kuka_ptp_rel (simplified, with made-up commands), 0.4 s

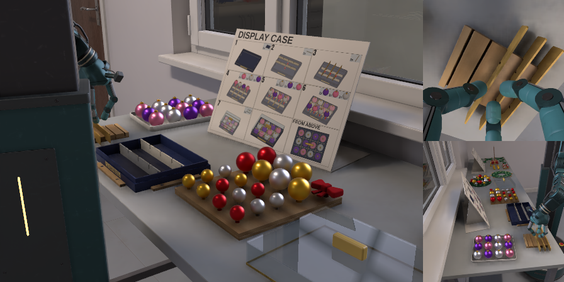R joints 9 12 70 -39 -69 -104, 457 -122 61, 0 1 -100, -27 96 0, 19, tips 0 -18 153, 15 9 153, -15 9 153. Torso joints 834. Base. Camera -930 -131 449, 92 -21 -33, -23 -97 -3

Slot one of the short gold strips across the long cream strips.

PTP_REL {A1 0.00, A2 1.60, A3 -8.14, A4 -1.94, A5 5.04, A6 4.63}
GRIP(19.0)
